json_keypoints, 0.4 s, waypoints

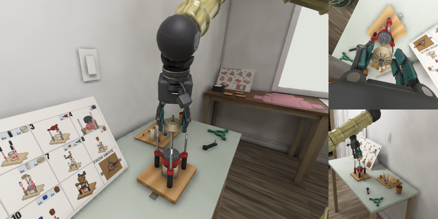R 742 -162 230, -1 -29 -96, 100 -5 0, 55. Base. Camera 769 244 423, 0 -94 -35, -100 -1 3
{"arm": {"points": [744.0, -126.7, 345.2, 704.7, -159.9, 230.4, 779.9, -163.6, 230.5]}, "base": [0.0, 0.0, 0.000]}

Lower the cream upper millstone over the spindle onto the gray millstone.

{"arm": {"points": [743.5, -127.3, 291.5, 707.8, -159.5, 176.3, 776.5, -163.3, 176.6]}, "base": [-0.5, 0.0, 0.000]}
